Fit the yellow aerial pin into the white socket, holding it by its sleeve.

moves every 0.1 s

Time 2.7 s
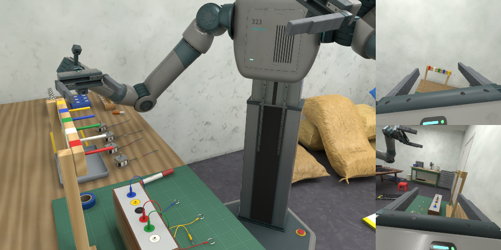C525 R435572459555507417417497445128e452610565 L534511400410507456457460581128e659557411

R501499501 L501499501
L500506501505501499500
L498516502512504497500
L494530505524507495500
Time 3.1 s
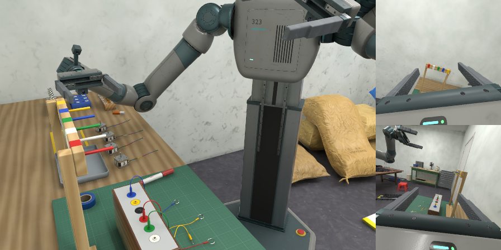C525 R435572459555507417417497445128e452610565 L533514400410511458458456579128e659557411

L491543509535509493497
L488549514544509493500
L487549518549508493491
L485546520551505494500e481513499
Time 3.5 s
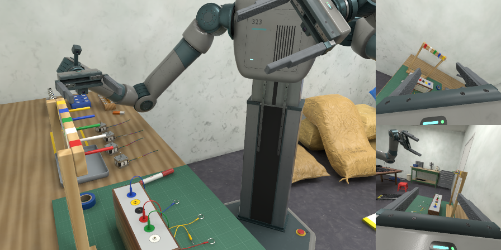C525 R435572459555507417417497445128e452610565 L529528404408533477460427556116e658558411

L485543521551502494489
L483540522550499493500
L482539521549496492488
L480538521548493491500
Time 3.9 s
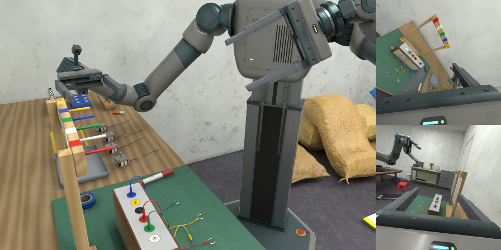C525 R435572459555507417417497445128e452610565 L524541410411546497454412511093e651562411

L480538520547490490488
L479539519545487489500
L479540518543485488488
L479541518541483486500
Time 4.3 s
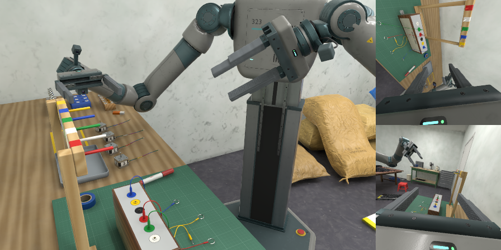C525 R435572459555507417417497445128e452610565 L517554415416554511446424463069e643567411

L480542517540481485491
L480543517538480484500
L481544516537478483492
L482545515535476482500
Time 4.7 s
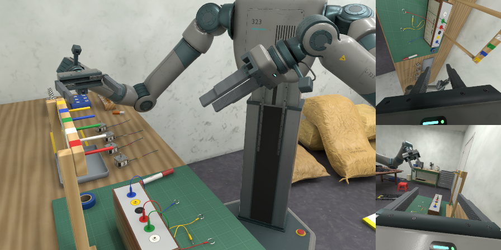C525 R435572459555507417417497445128e452610565 L511565420422561517447452430052e634571412

L484546515533474482494
L485547514531473481500
L487547513529472481496
L488547512528470481500
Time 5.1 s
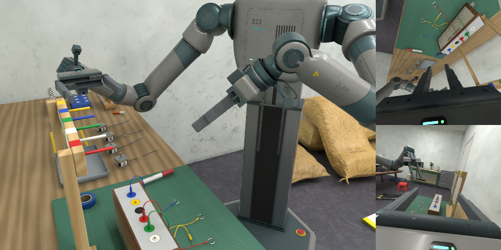C525 R435572459555507417417497445128e452610565 L505582424432570519468494406042e626575414

L490548511526469481497
L491548510524467481500
L493547508522466482500
L495546508520465482500
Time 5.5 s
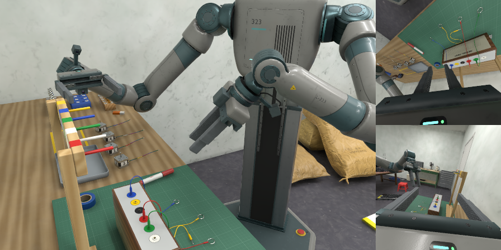C525 R435572459555507417417497445128e452610565 L502597427441579516503522403039e619580418

L497546506519464483500
L498545504517463484500
L499544503516462485500
L501543501514461486500
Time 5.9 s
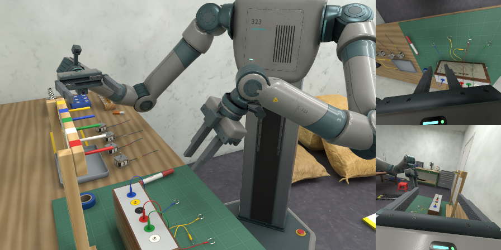C525 R435572459555507417417497445128e452610565 L501609428449585511539535415039e613586422

L502542499512460487500
L503541498511459489500
L504538496509458491500
L505537494508457492500
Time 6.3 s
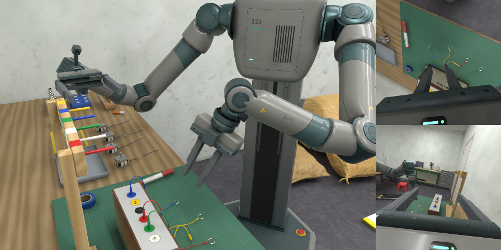C525 R435572459555507417417497445128e452610565 L501624427458591500578536449039e609593427

L505534492506457494500
L506532490505457496500
L506531489504457498500
L507527488503459500500
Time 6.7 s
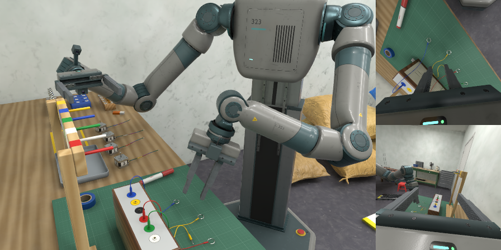C525 R435572459555507417417497445128e452610565 L502634424465593488594534492039e606600434

L506523488502463501500
L505517490501469502500
L504513491501476502500
L504508494500484502500
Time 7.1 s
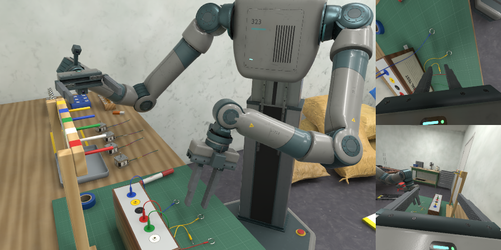C525 R435572459555507417417497445128e452610565 L504640421469593479591535523039e604606441

L503504497500491501500
L502501499
hold
hold
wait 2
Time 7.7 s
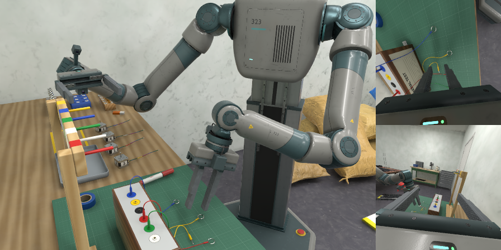C525 R435572459555507417417497445128e452610565 L504641420470593478589536528039e604608442

hold
L502498501
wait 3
L498505494503500492489
L495511487507499484479
L490518480509499478500
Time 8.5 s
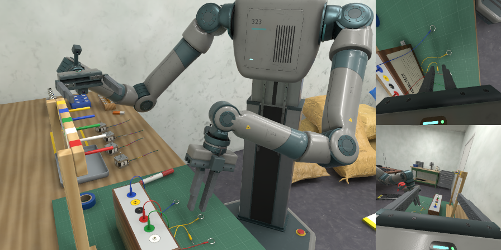C525 R435572460555507417417497445128e452610565 L504642419475595480591530529018e600605441

L489523478511499476500
L490525480509500479500
L494526485507500484500
L498523492504500490500
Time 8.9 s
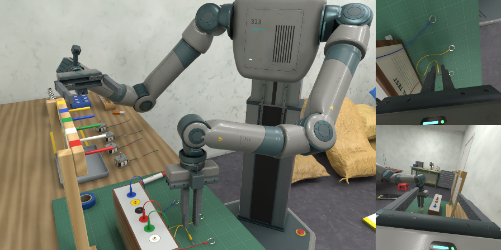C525 R435572459555507417417497445128e452610565 L500650412499600490595504531018e583594441

L501516496
hold
hold
hold
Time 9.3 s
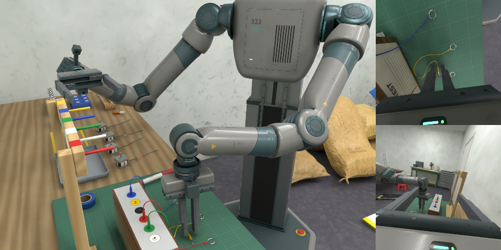C525 R435572459555507417417497445128e452610565 L500654411503600492595500531018e579592442

hold
hold
L501500500500500500496
L501502500
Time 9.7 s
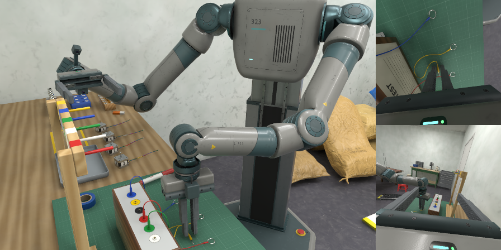C525 R435572459555507417417497445128e452610565 L500654411503600492595500531014e579592442

L500503500
L500504501
L500504501
L501505501
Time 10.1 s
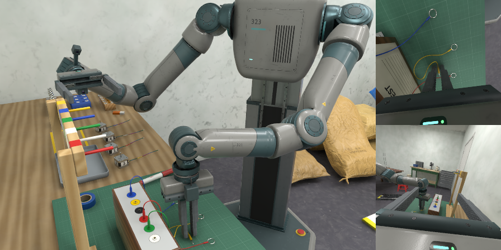C525 R435572459555507417417497445128e452610565 L499656411503600492595499531014e579592443

L501505500
L501505500
L501504500
L501499501
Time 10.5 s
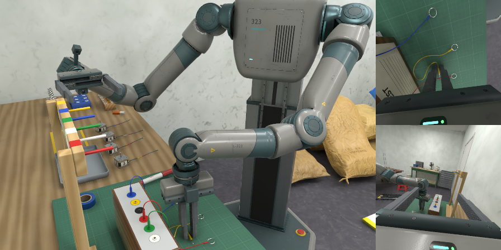C525 R435572460555507417417497445128e452610565 L499657411503600492595500531014e578592443

hold
hold
hold
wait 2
L501499501500500501486
